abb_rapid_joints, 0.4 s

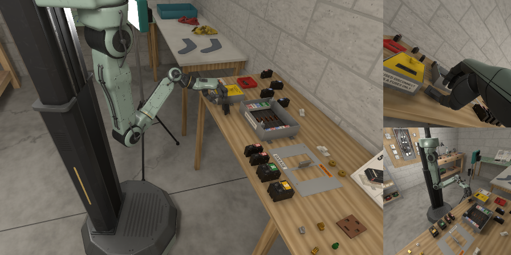R joints -53 -6 129 -51 -74 43, 488 263 83, 52 -1 -85, 85 1 52, 30, tips 20 32 149, 31 81 150, 8 81 150, -13 49 80. Torso joints 615. Base. Camera 341 -741 735, 1 76 -65, 100 2 4
MoveAbsJ [-53.0,-5.6,128.5,-50.5,-74.2,43.5], vmax, fine, tool0;
g_MoveTo 30.1;
Set_thumb [19.8,31.6,149.0];
Set_index [30.6,80.6,149.9];
Set_middle [8.0,81.0,150.1];
Set_ring [-13.5,48.6,79.7];
Set_torso [615.2];
Set_base [0.0,0.0,0.0];

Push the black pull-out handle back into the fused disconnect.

MoveAbsJ [-58.9,-9.5,119.1,-72.1,-65.8,64.2], vmax, fine, tool0;
Set_thumb [19.8,31.4,149.1];
Set_index [30.6,80.0,149.8];
Set_middle [7.9,80.6,150.1];
Set_ring [-13.4,48.6,79.8];
